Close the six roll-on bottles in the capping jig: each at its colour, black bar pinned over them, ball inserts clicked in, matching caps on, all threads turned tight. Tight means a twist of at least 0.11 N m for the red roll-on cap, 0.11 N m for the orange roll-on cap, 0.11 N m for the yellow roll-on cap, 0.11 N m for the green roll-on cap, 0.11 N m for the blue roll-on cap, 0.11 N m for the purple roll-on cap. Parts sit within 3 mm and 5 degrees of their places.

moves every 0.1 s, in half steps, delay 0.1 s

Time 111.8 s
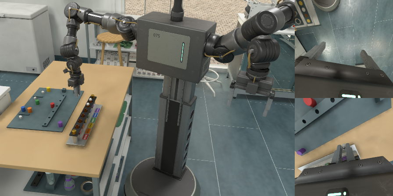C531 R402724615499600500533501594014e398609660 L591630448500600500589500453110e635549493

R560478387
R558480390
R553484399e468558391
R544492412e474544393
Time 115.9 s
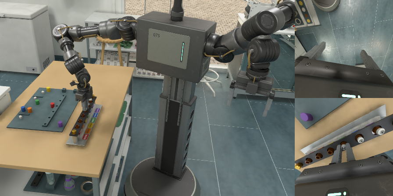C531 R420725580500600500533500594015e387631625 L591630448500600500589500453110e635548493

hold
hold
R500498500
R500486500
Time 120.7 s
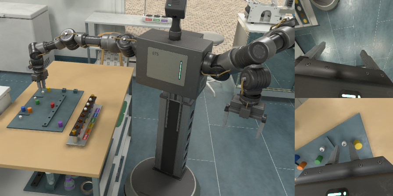C531 R333737652500600500533500594029e391644645 L591654448500600500589500453110e635572493

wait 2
R502512501
R502524501
R502528501
R499524502
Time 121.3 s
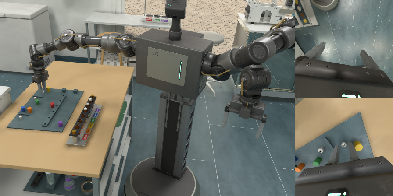C531 R333740652500600500533500594029e391645645 L591654448500600500589500453110e635572493

hold
R500504500
hold
R500500500500500500479
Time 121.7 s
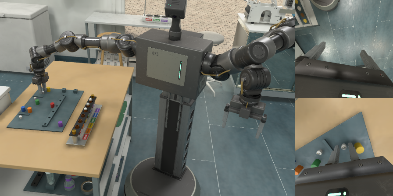C531 R333742652500600500533500594029e391647644 L591654448500600500589500453110e635572493

hold
R500500500
hold
hold
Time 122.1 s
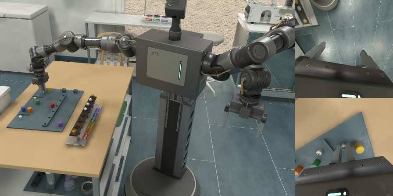C531 R333742652500600500533500594015e391647644 L591654448500600500589500453110e635572493

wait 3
R500488500
R504474498
R520462482
R541458460
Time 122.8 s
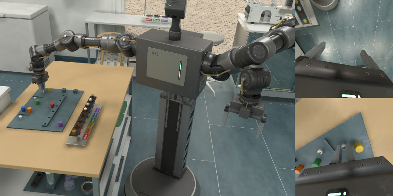C531 R333740652500600500533500594015e391645645 L590654448500600500589500453110e635572493

R566462435
R585472419
R595478406e527470547
R597482403
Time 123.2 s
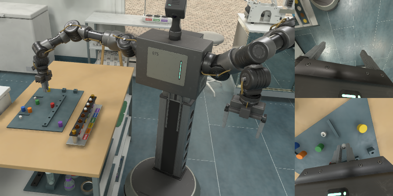C531 R345733640499600500533500594015e397633657 L591654448500600500589500453110e635572493

R597482403
R599482404
R602482403
R600482402
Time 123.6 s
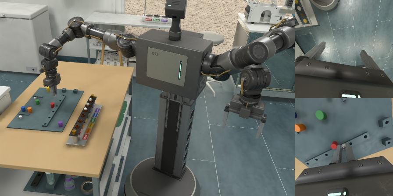C531 R364728621499600500533500594015e400630662 L591654448500600500589500453110e635573493

R598484401
R598484401
R600484402
R595484406
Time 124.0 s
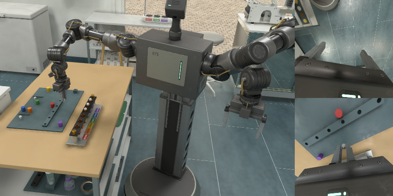C531 R384725601499600500533500594015e396633656 L591654448500600500589500453110e635573493

R575486427
R553492448e477520441 Le500498500
R538494465e482504454 L500500500
R532494468e485496456 Le500498500
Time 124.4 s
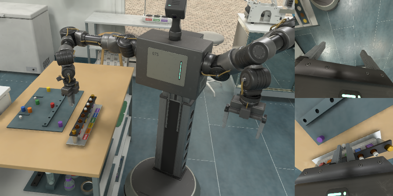C531 R400722586499600500533500594015e390640643 L591654448500600500588500453110e635572493

R532494470e483494455
R535494465e485494448
R549492450e482488423 Le502500501
R565492436e482478392 Le502500501
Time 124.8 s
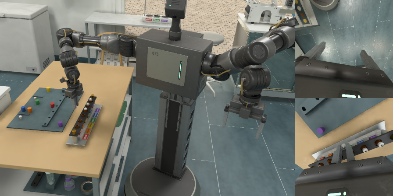C531 R407721579500600500533500594015e387639634 L591654448500600500588500453110e635572493

R559500442e487476398
R541508460e494482426 Le500498500
R521508480e497490463
hold
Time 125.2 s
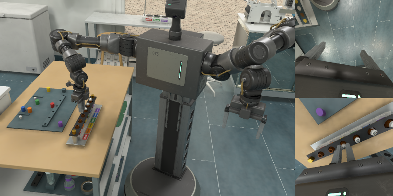C531 R418721568500600500533500594015e384635615 L591654448500600500589500453110e635572493

hold
R499502502
hold
hold
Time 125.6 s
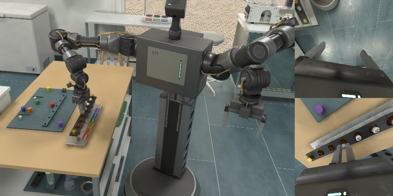C531 R418721568500600500533500594015e384634613 L590654448500600500589500453110e635572492

hold
hold
hold
hold
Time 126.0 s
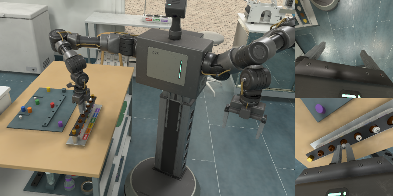C531 R418721568500600500533500594015e384634613 L591654448500600500589500453110e635572492

R500502500
R500506500e500494496 Le499500502
R500508500e501494494
R500510500e501498494
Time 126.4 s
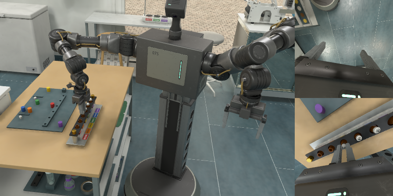C531 R418722568500600500533500594015e384634613 L591654448500600500589500453110e635572493

R500512500e501500494
R500512500e501502494
R498512499
R500512500
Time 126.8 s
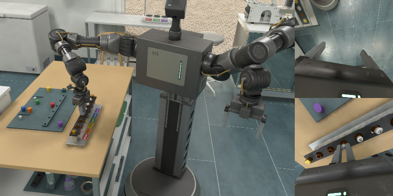C531 R418724568500600500533500594015e384634612 L591654448500600500589500453110e634572493

R500512500
R499516502
R499520502
R500524500
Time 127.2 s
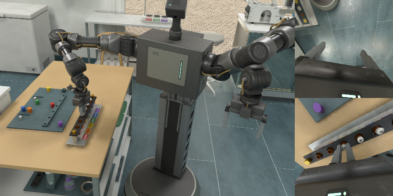C531 R418725568499600500533500594015e384635612 L591654448500600500589500453110e634572493

R499528502
R497502498
R497502501
hold
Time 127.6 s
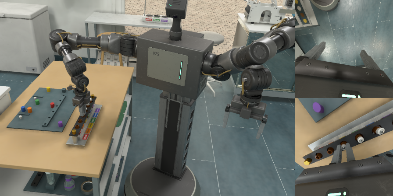C531 R418725567500600500533500594015e384635612 L591654448500600500589500453110e635572493

R500502500
hold
hold
R500502500500500500510
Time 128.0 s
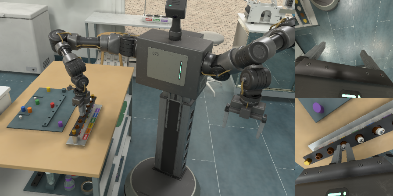C531 R418725568500600500533500594015e384635612 L591654448500600500589500453110e634572493

hold
hold
hold
hold
R500490500
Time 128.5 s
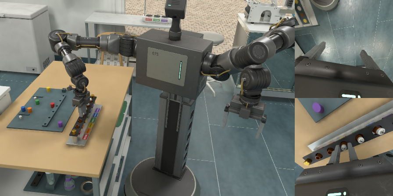C531 R418726567500600500533500594025e384635612 L591654448500600500589500453110e634572493

R500474500
R488468509e502470520
R468474525
R441488543500502500500
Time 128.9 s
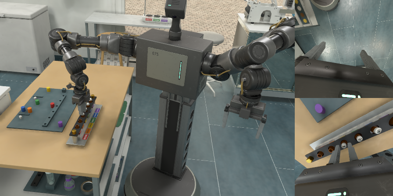C531 R417722568500600500533500594025e384632613 L591654448500600500589500453110e634572493

R417504559500502500504
R401514570500502500500
R395518576500504500500
R393518575
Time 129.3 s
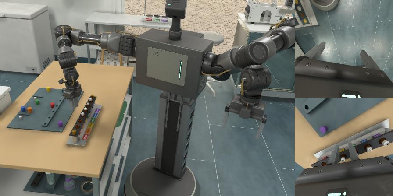C531 R402721579500600500534500594029e387634634 L591654448500600500589500453110e635572493

R393516575502504501500
R394516573502504501500
R393518575501504503500
R393518575501504503500
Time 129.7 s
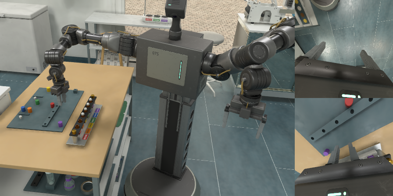C531 R381725594501600500537499593029e393638650 L591654448500600500589500453110e635572493

R393518575e509508515
R391518574501504503500e503506499
R392518572501504503500e494502487
R392516572501504503500
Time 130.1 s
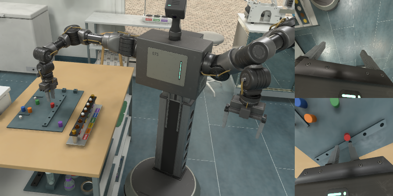C531 R359729610501600500539500592029e395640653 L591654448500600500588500453110e634572493

R391518574502504501500
R399518569
R407520563501502503500
R429520548
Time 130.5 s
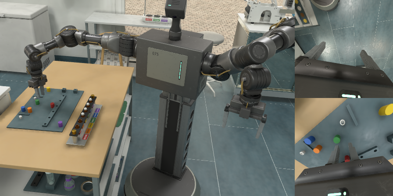C531 R338732625501600500542500591029e390639644 L591654448500600500589500453110e634572493

R451522531
R474518512
R489510503
hold
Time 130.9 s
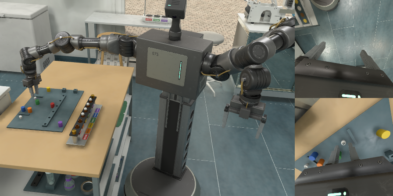C531 R327736632501600500542500591029e387644630 L590654448500600500589500453110e634572493

hold
hold
R500514500
R500524500
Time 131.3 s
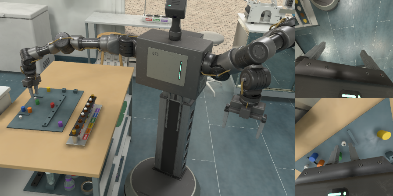C531 R327737632500600500542500591029e387644630 L591654448500600500589500453110e634572493

R500528500
R498522499
R500514500
hold
